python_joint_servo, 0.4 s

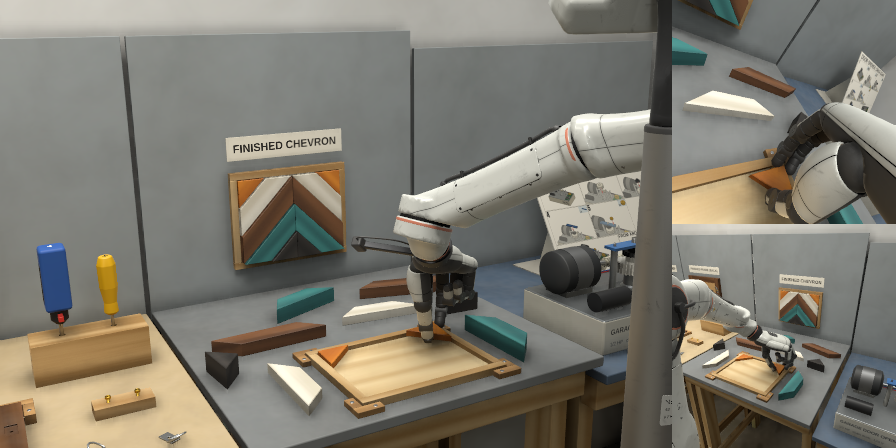R joints -42 0 118 -69 64 78, 533 232 32, 12 -5 -99, 90 -43 13, 29, tips 21 41 177, 34 91 178, 9 92 178, -14 58 87, -31 57 78. Torso joints 324. Base. Camera -673 541 533, 96 -11 -24, -12 -99 -3
arm.servo_j([-0.730, -0.002, 2.051, -1.206, 1.122, 1.365])
arm.gripper.move(0.029)
arm.move_thumb(0.021, 0.041, 0.177)
arm.move_index(0.034, 0.091, 0.178)
arm.move_middle(0.009, 0.092, 0.178)
arm.move_ring(-0.014, 0.058, 0.087)
arm.move_little(-0.031, 0.057, 0.078)
torso.move(0.324)
base.move(0.000, 0.000, 0.000)

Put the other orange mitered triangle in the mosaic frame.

arm.servo_j([-0.722, 0.007, 2.047, -1.206, 1.111, 1.369])
arm.gripper.move(0.028)
arm.move_thumb(0.021, 0.039, 0.177)
arm.move_index(0.033, 0.089, 0.177)
arm.move_middle(0.009, 0.090, 0.177)
arm.move_ring(-0.015, 0.059, 0.086)
arm.move_little(-0.030, 0.057, 0.078)
